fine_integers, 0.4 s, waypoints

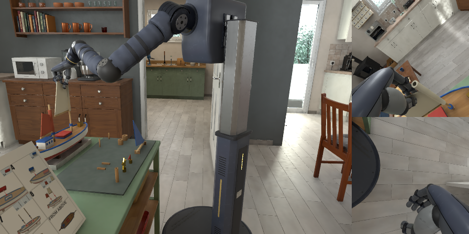R 88 -339 577, -56 -15 -81, 83 -6 -56, 31, tips 15 24 124, 21 70 125, 4 70 125, -12 70 122, -28 73 110. L 577 495 1102, 5 7 -100, -83 -55 -8, 0, tips 15 -40 124, 24 -54 126, 6 -53 125, -10 -43 56, -22 -42 51. Base. Camera -662 956 1286, 67 -69 -27, -72 -70 1
8843,-33890,57661,-19440,-19255,7647,3075,1507,2397,12397,2093,6958,12508,406,6986,12481,-1244,7040,12170,-2774,7267,10957,57669,49520,110236,-26944,14394,-86,0,1469,-4023,12402,2378,-5381,12566,644,-5311,12515,-1000,-4315,5571,-2201,-4205,5091,0,0,0

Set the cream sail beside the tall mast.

8839,-33891,57660,-19441,-19255,7650,3114,1517,2370,12403,2090,6974,12511,408,7001,12486,-1246,7120,12167,-2749,7274,10960,57718,49576,104180,-26929,14380,-100,0,1497,-5328,11904,2243,-4791,12356,566,-4539,12125,-1029,-4255,5587,-2149,-4166,5092,1,3,1
